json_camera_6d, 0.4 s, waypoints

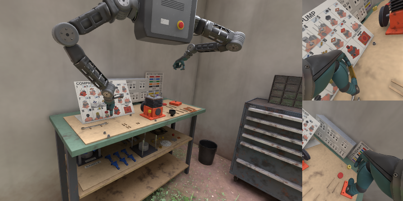R 255 -280 1377, -7 97 24, -78 -20 59, 25, tips 16 19 106, 16 75 107, 6 43 74, -10 40 66. L -279 101 1048, -6 97 24, 22 25 -94, 26, tips 16 -19 107, 16 -76 108, 6 -44 65, -10 -42 57. Base. Camera 425, 6 -97 -24
{"right": {"position": [0.255, -0.280, 1.377], "rotation": [-0.617, 0.145, -0.774, -0.784, -0.201, 0.587], "gripper": 0.025, "thumb": [0.016, 0.019, 0.106], "index": [0.016, 0.075, 0.107], "middle": [0.006, 0.043, 0.074], "ring": [-0.010, 0.040, 0.066]}, "left": {"position": [-0.279, 0.101, 1.048], "rotation": [0.974, 0.006, 0.226, 0.218, 0.247, -0.944], "gripper": 0.026, "thumb": [0.016, -0.019, 0.107], "index": [0.016, -0.076, 0.108], "middle": [0.006, -0.044, 0.065], "ring": [-0.010, -0.042, 0.057]}, "base": [0.000, 0.000, 0.000]}

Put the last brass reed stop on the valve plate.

{"right": {"position": [0.255, -0.280, 1.377], "rotation": [-0.617, 0.145, -0.774, -0.784, -0.201, 0.587], "gripper": 0.025, "thumb": [0.016, 0.019, 0.106], "index": [0.016, 0.075, 0.107], "middle": [0.006, 0.043, 0.074], "ring": [-0.010, 0.040, 0.066]}, "left": {"position": [-0.279, 0.101, 1.047], "rotation": [0.974, 0.006, 0.226, 0.218, 0.247, -0.944], "gripper": 0.011, "thumb": [0.016, -0.022, 0.105], "index": [0.017, -0.072, 0.106], "middle": [0.006, -0.045, 0.065], "ring": [-0.010, -0.043, 0.057]}, "base": [0.011, -0.040, 0.089]}
